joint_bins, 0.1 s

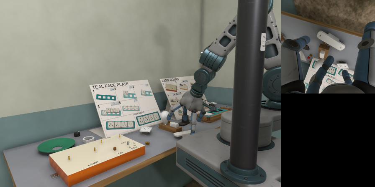R joints 88 -120 11 140 18 2 -46, 430 -59 101, 53 -3 -85, 25 96 13, 139, tips 0 -79 157, 122 0 140, 0 79 158, 9 0 145. Torso joints 589. Base. Camera -325 525 374, 90 -41 -15, -42 -91 -2

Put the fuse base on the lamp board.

130 127 128 128 128 128 112 220 128 128 128 128 128 128 128 128 128 129 128 127 128 128 128 128
